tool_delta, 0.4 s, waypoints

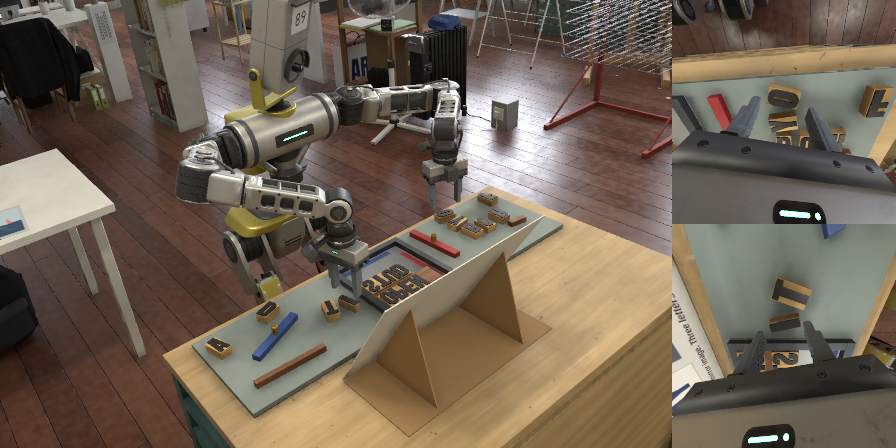R -59 828 1122, 0 100 0, -77 0 64, 53. L 216 829 1478, 0 100 0, 94 0 34, 64. Base. Camera 904, -5 51 86, 100 10 0

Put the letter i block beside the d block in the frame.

R498501534500499500511 L500500500 B500500500
